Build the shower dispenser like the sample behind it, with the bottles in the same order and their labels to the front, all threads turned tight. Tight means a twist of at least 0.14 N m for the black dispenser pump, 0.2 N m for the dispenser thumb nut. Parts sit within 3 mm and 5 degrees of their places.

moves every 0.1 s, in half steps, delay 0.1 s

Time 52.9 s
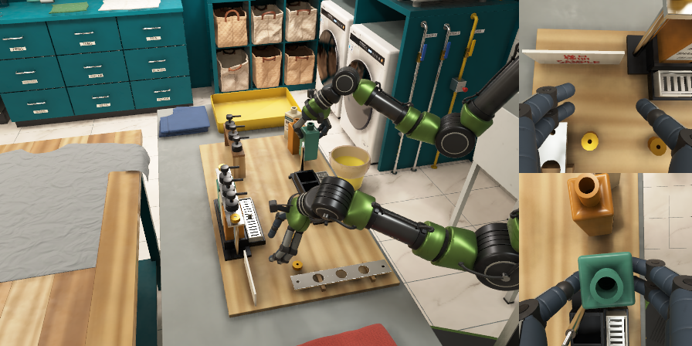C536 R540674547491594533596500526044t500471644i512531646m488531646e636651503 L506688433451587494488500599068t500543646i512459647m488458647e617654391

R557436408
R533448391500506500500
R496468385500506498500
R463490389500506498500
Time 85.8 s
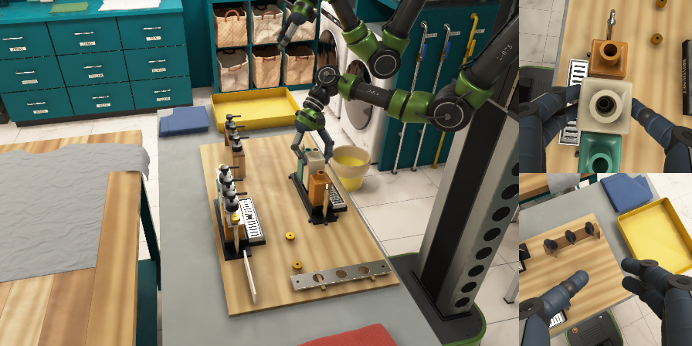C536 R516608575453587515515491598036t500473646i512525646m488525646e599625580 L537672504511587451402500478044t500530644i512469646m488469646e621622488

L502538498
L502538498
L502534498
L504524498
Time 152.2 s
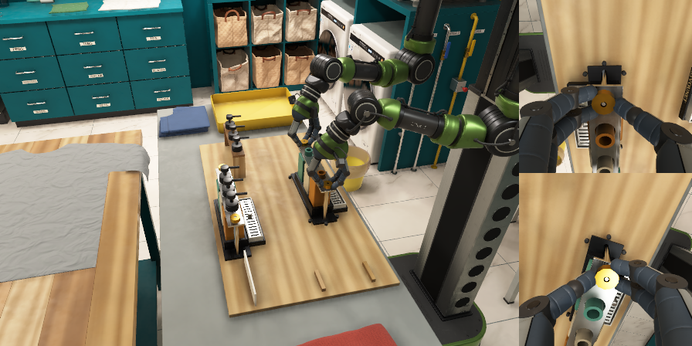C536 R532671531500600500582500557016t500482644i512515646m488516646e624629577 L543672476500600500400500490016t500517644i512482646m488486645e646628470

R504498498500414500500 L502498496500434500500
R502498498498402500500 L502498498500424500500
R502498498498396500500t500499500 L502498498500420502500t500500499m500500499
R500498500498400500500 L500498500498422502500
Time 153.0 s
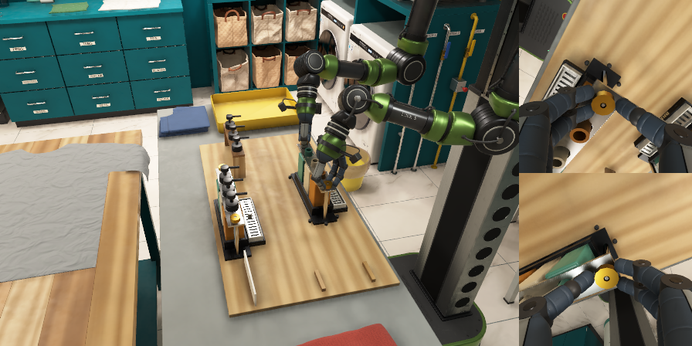C536 R532672530500600500512500599022t500480644i512518646m488519646e616628574 L543671475500600500426500433022t500519643i512479646m488481645e641628472

Rt500501502i500497501 Li500504500
Rt500502501m500496500 Lt500499502
Rt500504500i500499500m500497500 Lt500498501i500504500m500498501
Rt500507498i500494498m500494498 Lt500496501
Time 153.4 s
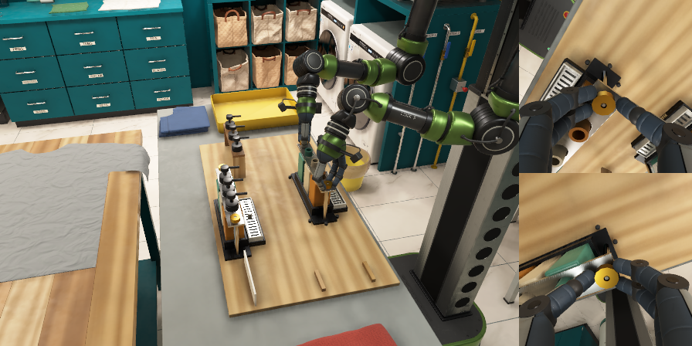C536 R532671530500600500510500600019t500481645i512517647m488517647e616628574 L543671475500600500428500431022t500519645i512483646m488479646e640628472

Rt500515493i500487495m500487495 Lt500495498i500504499m500504499
Rt500521489i500482492m500482492 Lt500486494i500511496m500512497
Rt500518491i500484493m500484493
R502498500500504500500t500519491i500483493m500483493 L502498500500504500500i500512495m500509497
R502498500500526500500t500521490i500481492m500482492 L502498500500520500500t500485493i500514494m500510496
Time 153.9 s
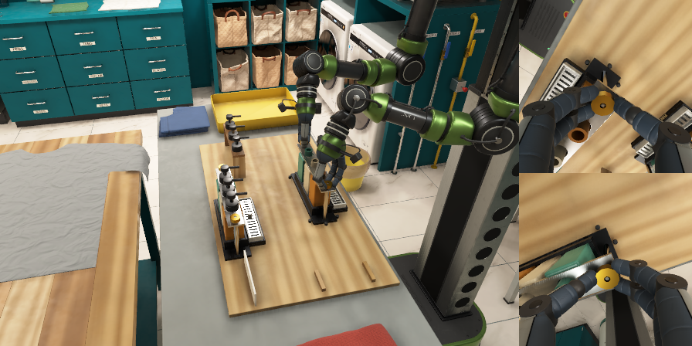C536 R532672530500600500510500599014t500484644i512515646m488515646e616628574 L543671475500600500428500431015t500516644i512485646m488482646e640628472

R502498500500552500500t500522489m500481492 L502498500500540500500t500482491i500516493m500513495
R502498500500574500500i500481492 L502498500500554500500t500480489i500518492m500515494
R502496500500584500500 L502498500500562502500t500477488i500520491m500517493
R502496500500588502500t500522490 L502496500500564502500t500475486i500522490m500519492
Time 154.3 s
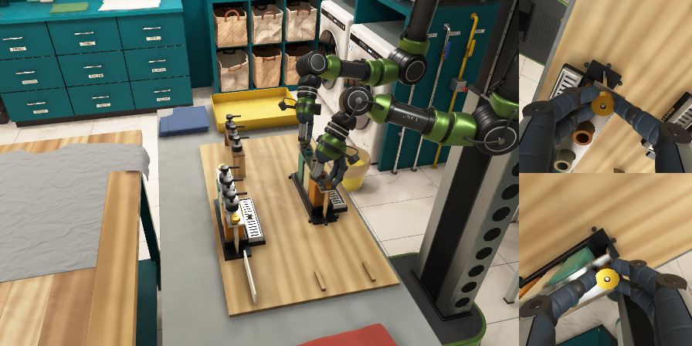C536 R532672530500600500532500595014t500484644i512514646m488515646e618628575 L543672475501600500417501444015t500516644i512485646m488483645e642628471

R502496500498586502500 L502496502500566502500
R502496500498576502500 L502496504500560502500t500475487i500515494m500520492
R502496498498560502500 L501496506500554502500i500512495m500521491
R502498498500540502500 L501496506502538502500
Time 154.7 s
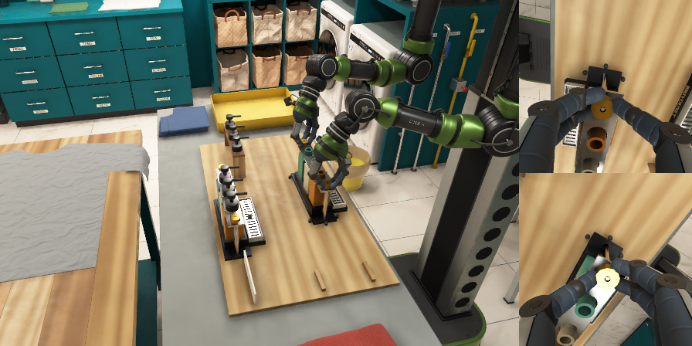C536 R532672531501600500571499571014t500484644i512514646m488515646e623629576 L543672475501600500403500475011t500515643i512492644m488482645e645628470

hold
Rt500520490i500482492
hold
hold
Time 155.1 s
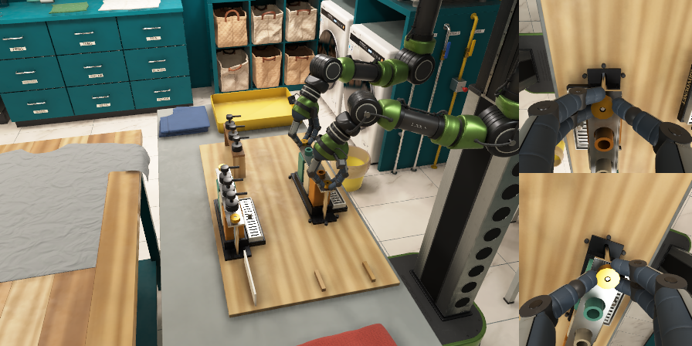C536 R532672531500600500582500558014t500484644i512514646m488515646e624629577 L543672475500600500400500490011t500515643i512491644m488482645e646628470

hold
R504498498498502500500t500511496i500490497m500490497
R504498498498496500500t500501500i500499500m500499500
R504498498498464500500t500499500i500501500m500501500
R504498498500428500500t500497500i500502500m500502500
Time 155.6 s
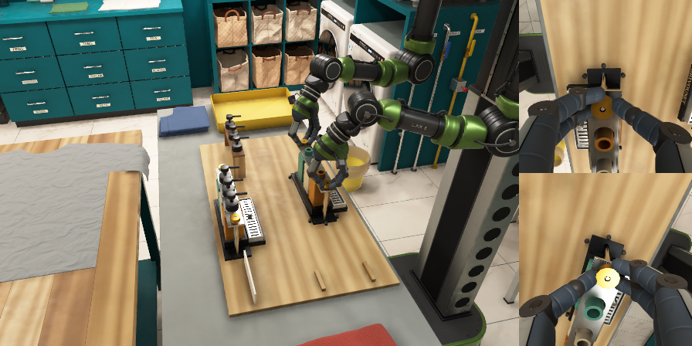C536 R532671531500600500581500559016t500483644i512516647m488517647e624629577 L543672475500600500400500491011t500515643i512491644m488482645e646628470

R504500498500398500500t500497499i500503499m500503499
R504498500498390500500t500497500i500503500m500504500 Lm500522490
R502498500498416502500i500503500
Ri500501500m500502500
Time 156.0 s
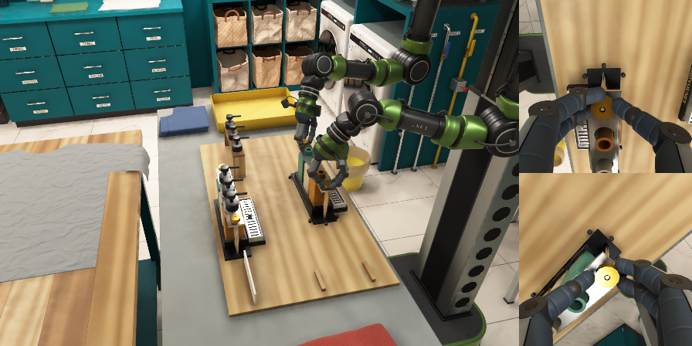C536 R532672530500600501542499591023t500480644i512519646m488520646e621628575 L543672475500600500400500491011t500514643i512492644m488482645e646628470

Rt500501500
R502498502498494500500t500501501i500496500m500497500
Rt500502501i500495500
Rt500503501i500501500m500496501
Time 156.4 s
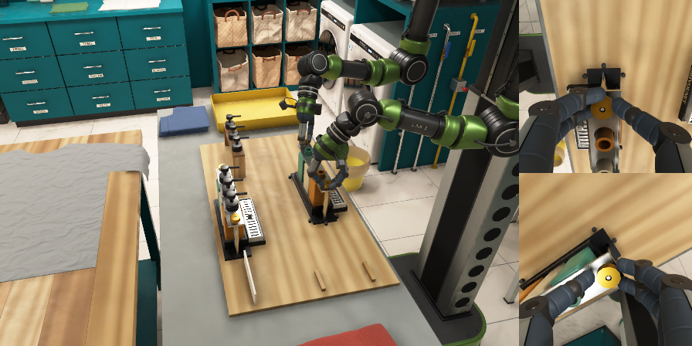C536 R532671530500600500529500596022t500480645i512519647m488519646e619628575 L543672475500600500400500491011t500514643i512492644m488482645e646628470

Rt500504501i500501500m500496501 Li500511495m500523489
Rt500502499i500496499m500498499
Rt500513494i500486496m500490496
R502500500500504500500t500522488i500478492m500482492
R502498502500530500500t500523487i500478491m500481491
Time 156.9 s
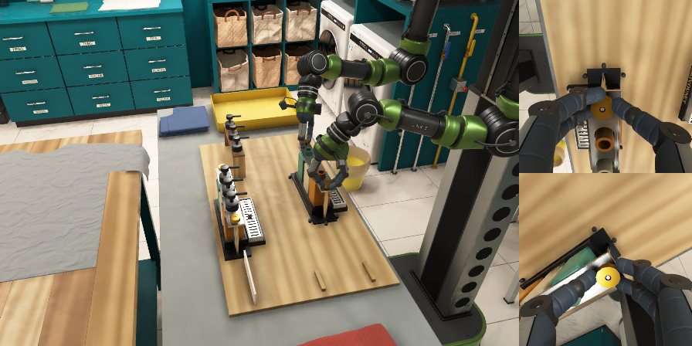C536 R532672530500600500529500596016t500484644i512518647m488517646e618628575 L543672475500600500400500491011t500514643i512492644m488481645e646629470

R502498502500560500500t500524487i500477490m500479491
R502498502500582500500t500525487i500476490m500478491
R502496502500590502500i500475489m500478490
R502496502500580502500t500526486
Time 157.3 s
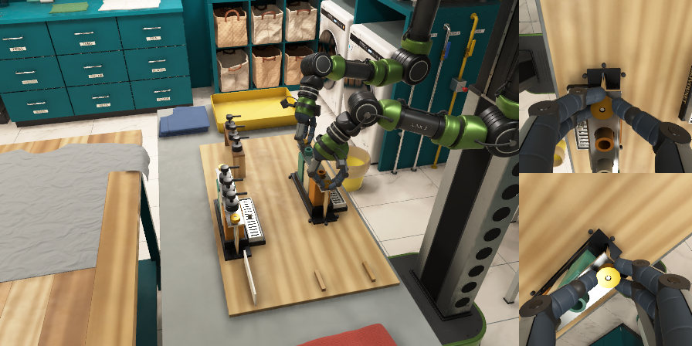C536 R532672530501600500557499582015t500485644i512517646m488516646e622628576 L543672475500600500400500491011t500514643i512492644m488481645e646628470

R502498502498564502500
R502498502498542502500m500481491 Lt500477488i500510496m500524489
Rt500525487i500477490m500481492
hold
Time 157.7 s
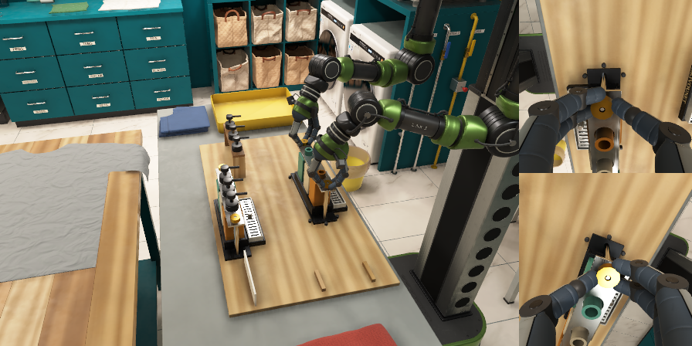C536 R531672531500600500581500559013t500485644i512515646m488515645e624629577 L543672475500600500400500491011t500514643i512491644m488481645e646628470

Rt500524488i500479491
hold
Rt500523488i500480491m500481492
Rt500518492i500485494m500486494
R504498500500502500500t500506498i500495499m500495499
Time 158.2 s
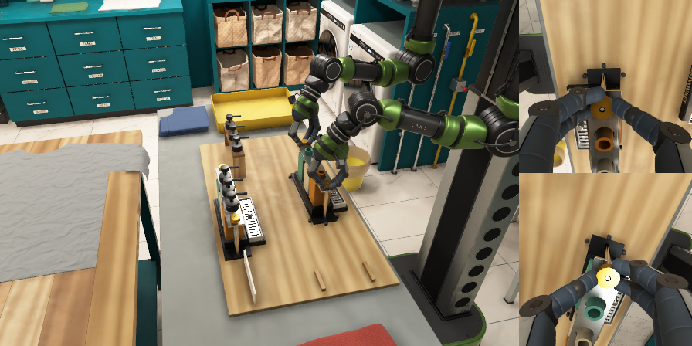C536 R531672531500600500582500557013t500485644i512515646m488515646e624629577 L543672475500600500400500491011t500514643i512491644m488481645e646628470

R504498500500496500500t500499500i500501500m500501500
R504498500500464500500t500498500i500502500m500502500
R504500500500426500500t500497500i500503500m500503500
R504500500500398500500t500497500i500503500m500504500 Lm500525488
R502498500498390500500
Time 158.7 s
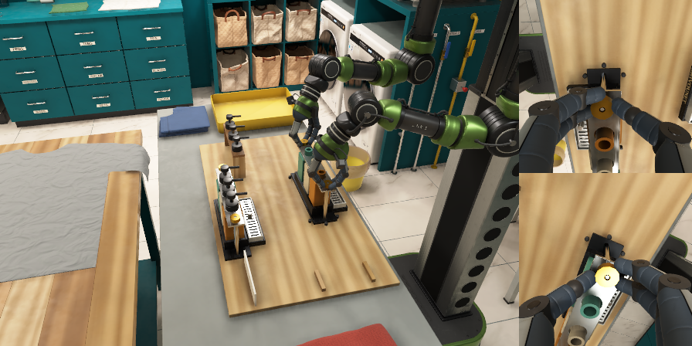C536 R532671531500600500572500569020t500481644i512518647m488518646e623629576 L543672475500600500400500491011t500514643i512491644m488481645e646628470

R500496500498416500500
Ri500502500
Rm500501500
Rt500501501i500495500m500497501
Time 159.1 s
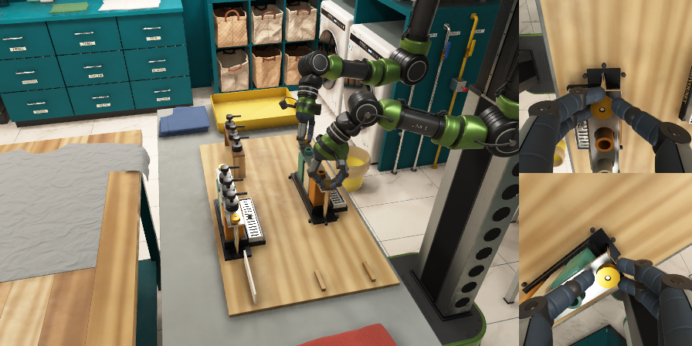C536 R532671530500600500531500595024t500479644i512521647m488520646e619628575 L543672475500600500400500491011t500514643i512491644m488481645e646628470

Rt500502501
Ri500495500m500496500
Rt500504501i500500499m500496500
Rt500502499i500496498m500497499
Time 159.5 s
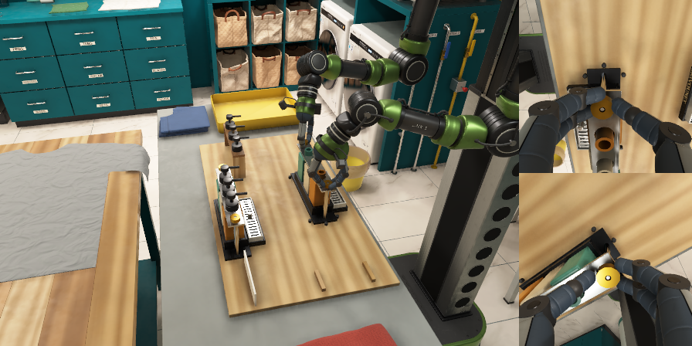C536 R532671531500600500529500596020t500481645i512518647m488518647e618628575 L543672475500600500400500491011t500514643i512491644m488481645e646628470

Rt500511495i500489496m500490496
Rt500517492i500483494m500485494
Rt500519491i500482493m500483493
R502498500500504502500t500520490i500481492m500482492
R502498500500530502500t500521489i500481492m500482492
R502498502500558500500m500481492
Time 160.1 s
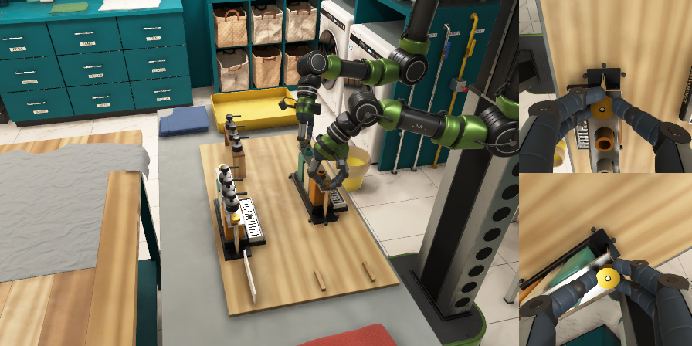C536 R532672531500600500529500596014t500485644i512516646m488516646e618628575 L543672475500600500400500491011t500514643i512491644m488481645e646629470

R502498502500582500500t500523488i500478491m500479491 Lt500478489i500509496m500526487
R502498502498590502500
R502498502498582502500
R502496500498566502500
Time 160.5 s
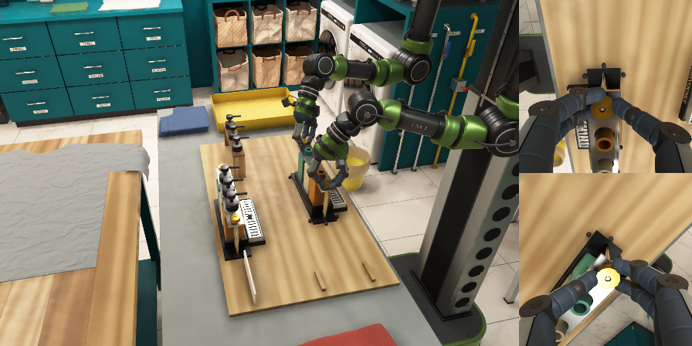C536 R532672531501600501561499579014t500485644i512515646m488516646e622628576 L543672475500600500400500491011t500514643i512491644m488482645e646628470

R502496500500542502500
R504498500500524502500
hold
L503496504500500500500
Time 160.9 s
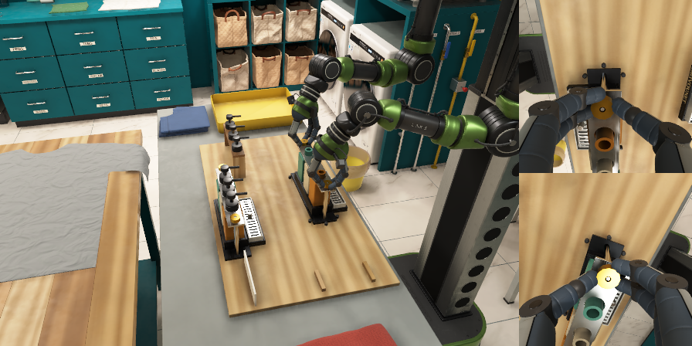C536 R531672531500600500581500559014t500485644i512515646m488516646e624629577 L543672475500600500400500491011t500514643i512491644m488482645e646629470

Rt500522489i500480491
hold
Rt500517492i500485494m500484493 Lt500483492i500506498m500520491
Rt500506498i500495498m500494498 L503496506t500494498i500502500m500507498
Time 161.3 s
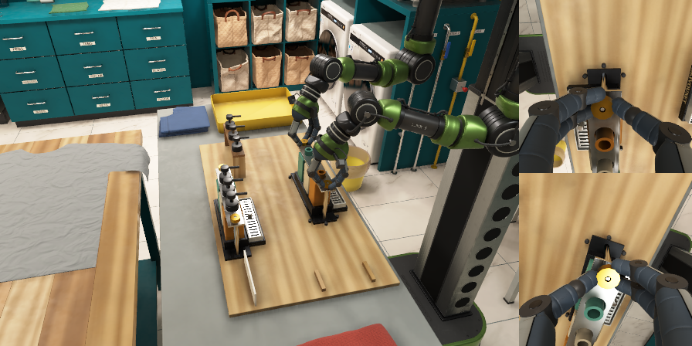C536 R531672531500600500582500558014t500484644i512515646m488516646e624629577 L543672475500600500400500491011t500515643i512491644m488482645e646628470

Rt500499500i500501500m500501500 Lt500501500i500499500m500499500
R504498500t500498500i500502500m500502500 L503496508t500502500i500498500m500498500
R504496500500500500500t500498500i500503500m500503500 L501498506500494500500t500502500i500497500m500497500
R504486500t500497500i500503500m500504500 L501498506500476500500t500503500i500496500m500496500
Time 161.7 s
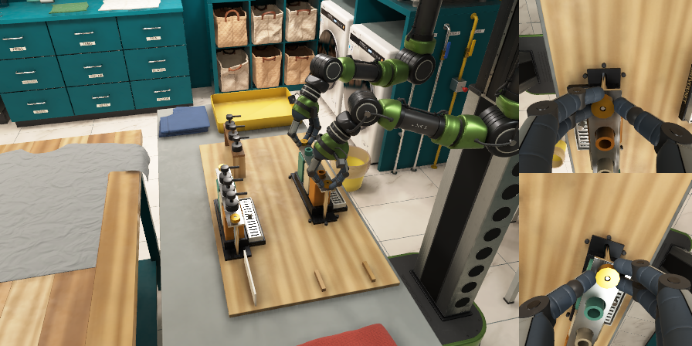C536 R532671531500600500582500557020t500481644i512519647m488518646e624629577 L543671475500600500400500491017t500518644i512489645m488479645e646628470

R500474502500498500500t500491501i500509500m500508500 L501498506500454500500t500509501i500485501m500492501
R487460505498492502500t500491501i500509500 L502498504502438500500t500509501i500482502m500494501
R473450505497484506500t500496501i500504500m500503500 L502496504500434500500i500482501m500498501
R457456507497474512500 L500486500500450500500i500493501
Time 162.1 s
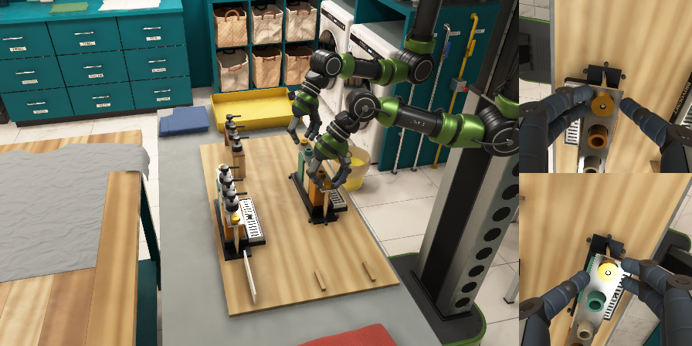C536 R531667531499600499581501559035t500473645i512526647m488525646e623628576 L543671476500600500405500468035t500526645i512475646m488473646e645628470

R445468507494466517500 L502472496500470502500t500497501i500504501m500504501
R437478508493460521500 L513458475499480506500t500489500i500511500m500511500
R435484508495460524500 L528452453501480510500t500489500i500512500m500511500
R433484508497458524500 L541462426502474518500t500495500i500507500m500506500
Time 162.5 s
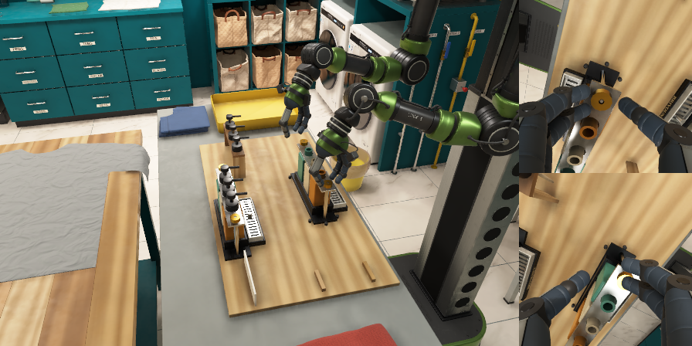C536 R521662532491599496568509573034t500474645i512526647m488525646e619628575 L544667474498600500413499451025t500520645i512477647m488479647e643628471

R431486508499458524500 L549474409501468526500t500497500i500505500m500504500
R426486509502456520500 L554486400498466532500i500501499m500502499
R422484509506456515500 L557490396498464534500t500491497i500506498m500508497
R420484508509454507500 L560492388496462532500t500498499i500502499m500503499
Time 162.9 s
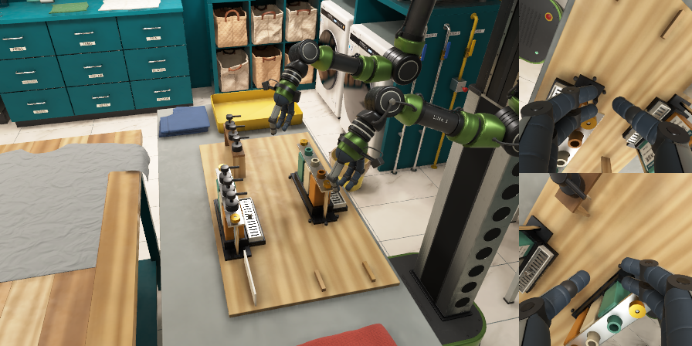C536 R510660533480598492547516587034t500474645i512525647m488525646e612627574 L551663460484599499424487437015t500516645i512483646m488485646e655628470

R420484508512454499500 L563492383495460528500t500493497i500506498m500506498
R420484508513456494500 L563492377496458516500t500504502i500500502m500497502
R423484507514456488500 L564492375500456504500i500499502
R425484507514458484500 L561490376505458491500
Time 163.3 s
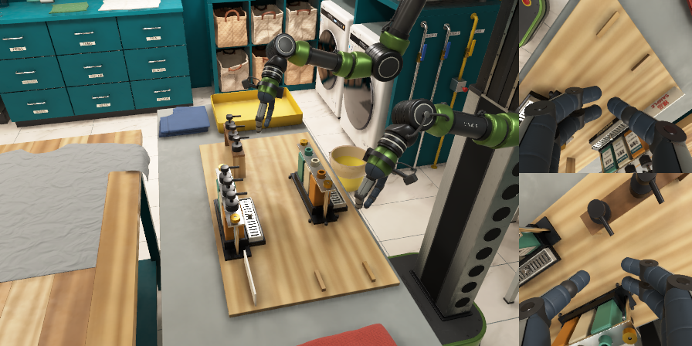C536 R497658535482598494524510597034t500474645i512525647m488525646e596623572 L560662441472596493442477422008t500512644i512486646m488488646e669627473

R427484507513458479500 L559492380508460481500m500498500
R431484508511460479500 L554490386513462473500
R435484506508462481500 L549492391518464470500
R447486506506468485500 L547492397520466470500
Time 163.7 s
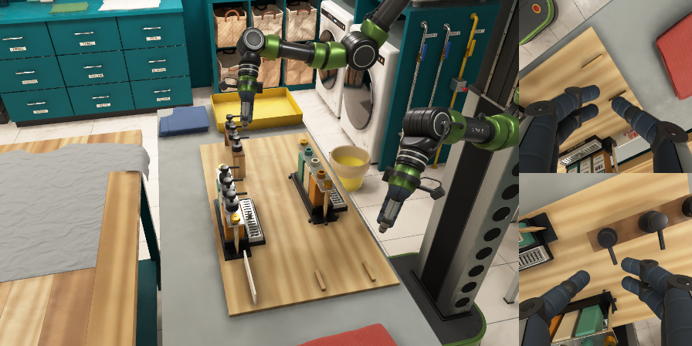C536 R485656536494600498501502600034t500474645i512525647m488525646e576613569 L569661421483598493459487410013t500515646i512485647m488485646e664627476

R461488505503476490500 L546492403520468472500
R477490503503484494500 L540492416517472478500
L534492434512478483500
L523494458507486491500
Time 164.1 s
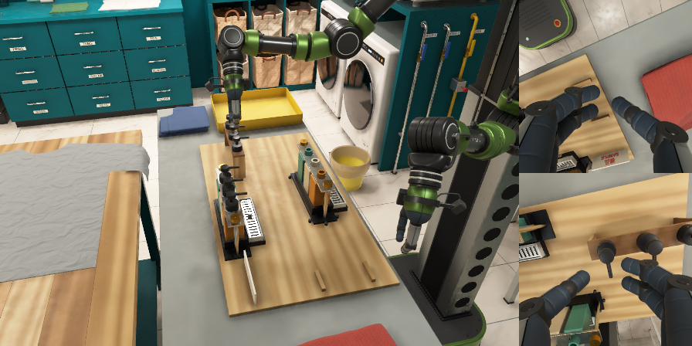C536 R478655536500600500488500599034t500474645i512525647m488525646e562603568 L575660406498600502474502403013t500515646i512485647m488485646e651629470

R502498502 L515496480
hold
hold
hold
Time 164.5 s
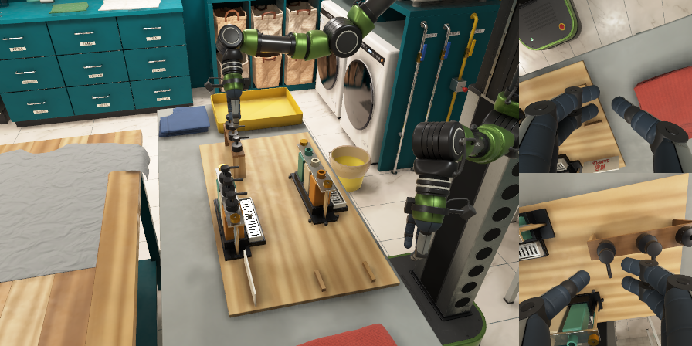C536 R478655537500600500487500599034t500474645i512525647m488525646e561602568 L578659402500600505479505402013t500515646i512485647m488485646e647628468

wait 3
L502498502
hold
hold
R504522500 L502500502
R504546500500502502500
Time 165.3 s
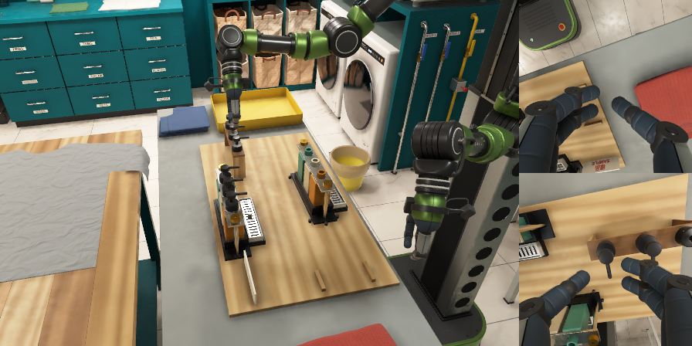C536 R478655537500600500487500599034t500474645i512525647m488525646e561601568 L578659403500600504479504402013t500515646i512485647m488485646e647628468

R506568501
R504572500t500504500i500496500m500496500
R504566502t500512500i500488500m500489500
R504552502i500488500m500489500
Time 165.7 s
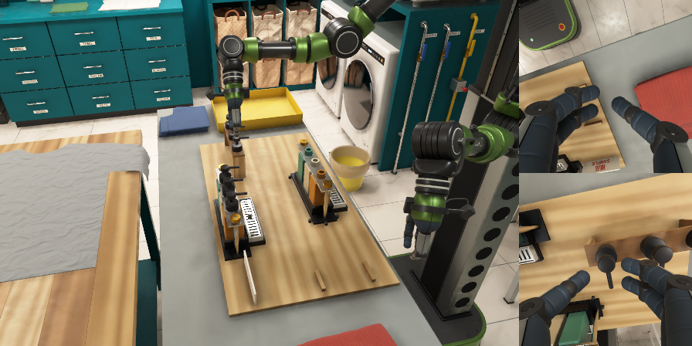C536 R478664536500600500488500599033t500475645i512525647m488524646e562602568 L577660403500600504479504402013t500515646i512485647m488485646e647629468

R504532502t500503499i500497499m500498499
Rt500505498i500496499m500496499
Rt500506498
Rt500507498i500495499m500495499
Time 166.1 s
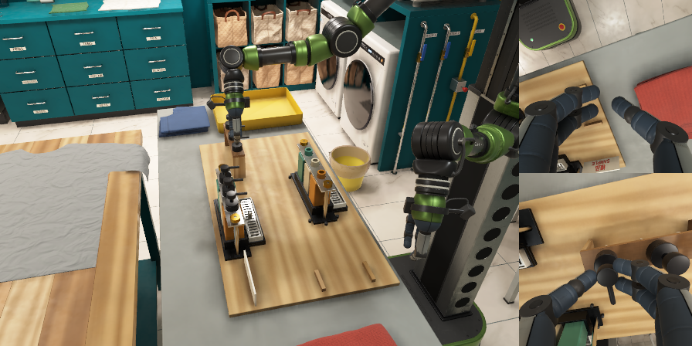C536 R478670537500600500488500599017t500483645i512517646m488517646e561601568 L577660403500600504479504402013t500515646i512485647m488485646e647628468

Ri500495498m500494498
Rt500507497i500494498
R502498502
R502476500
R502450500
R502418500
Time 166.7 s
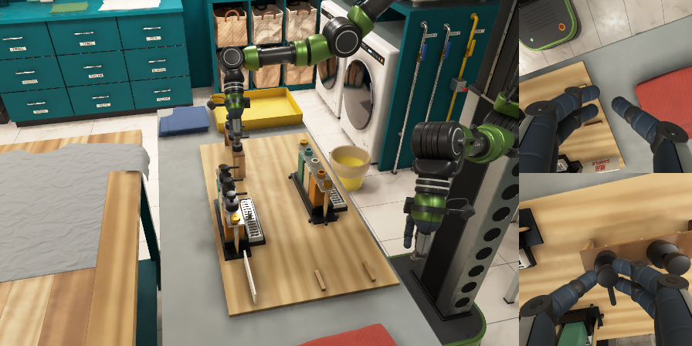C536 R478670537500600500488500599015t500484644i512516646m488516646e561602568 L577660403500600504479504402013t500515646i512485647m488485646e647629468

R506398499
R524396489
R544406471
R573428450
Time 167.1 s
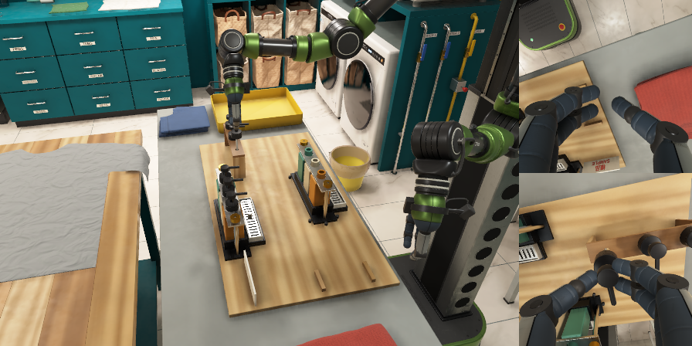C536 R479656536499600500488500599015t500484644i512516646m488516646e563603568 L577659403500600504479504402013t500515646i512485647m488485646e647629468

R595448431
R611462419
R617468414
R619470414
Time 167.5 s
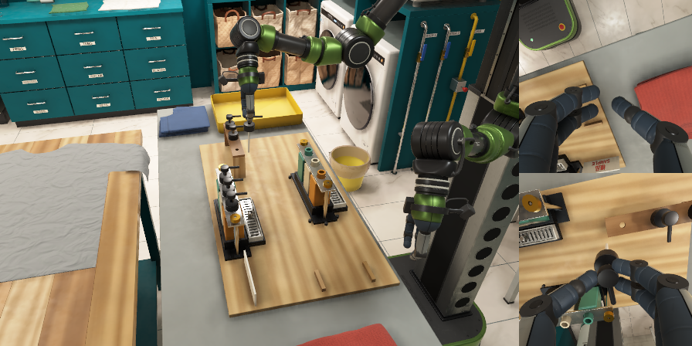C536 R494645525499600500488500599015t500484644i512516646m488516646e575612563 L577660403500600504479504402013t500515646i512485647m488485646e647629468

R619470414498498498500
R619470414
R619470414
R619472414 L502498502
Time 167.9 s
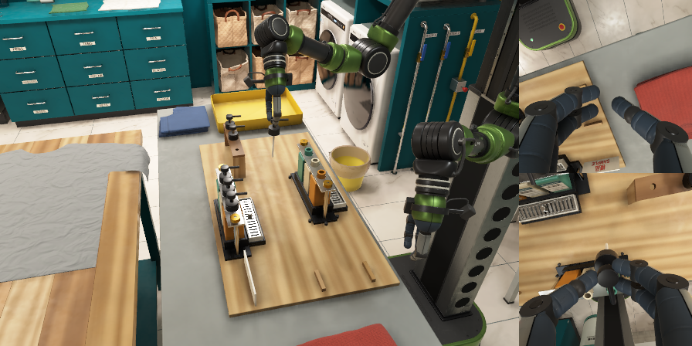C536 R513641510499600500488500599015t500484644i512516646m488516646e586617559 L578660403500600504479504402013t500515646i512485647m488485646e647628468

R619472416
R617472417
R608474422500498500500
R586486438
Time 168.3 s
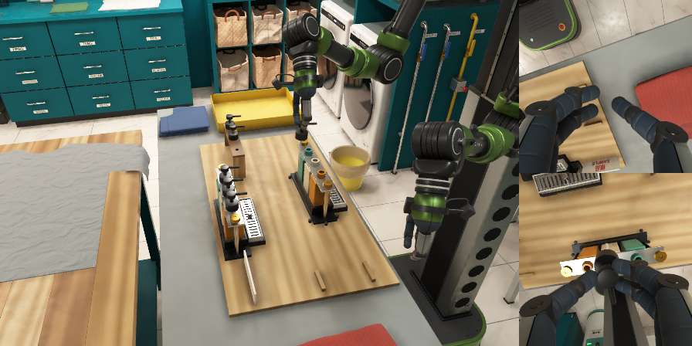C536 R529637498500600500487500599015t500484644i512516646m488516646e593620557 L578659403500600504479504402013t500515646i512485647m488485646e647628468

R562498457
R537504476
hold
hold
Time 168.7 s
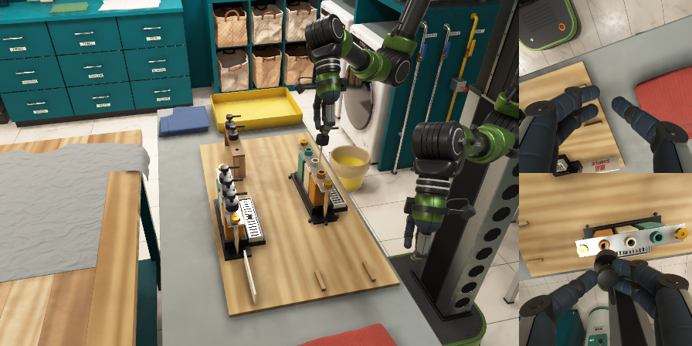C536 R541636489499600500487500599015t500484644i512516646m488516646e598621554 L578660402500600505479504402013t500515646i512485647m488485646e647628467

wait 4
R502498504
hold
hold
R500502504500502496500
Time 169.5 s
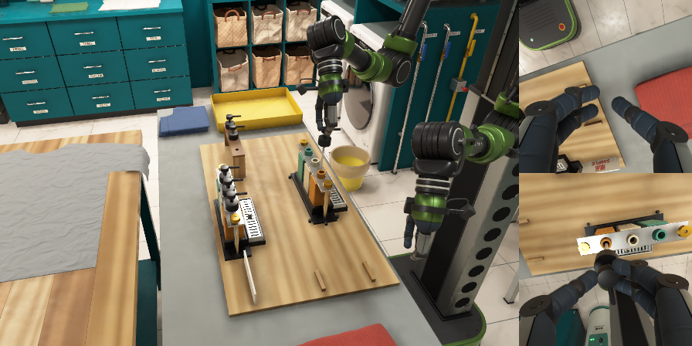C536 R541636489500600500487500599015t500484644i512516646m488516646e598621554 L578660403500600504479504402013t500515646i512485647m488485646e647628468

R498510502501502494500
R498528502501502494500
R500548502
R502576502
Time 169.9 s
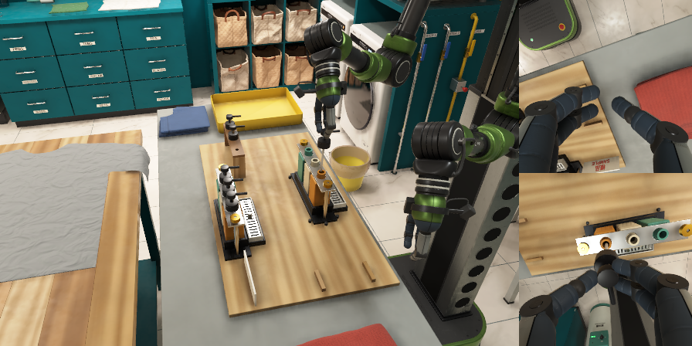C536 R540638488502600500488500599015t500484644i512516646m488516646e597621554 L578660403500600504479504402013t500515646i512485647m488485646e647628468

R502594504
R502596504
R503584504
R502562502
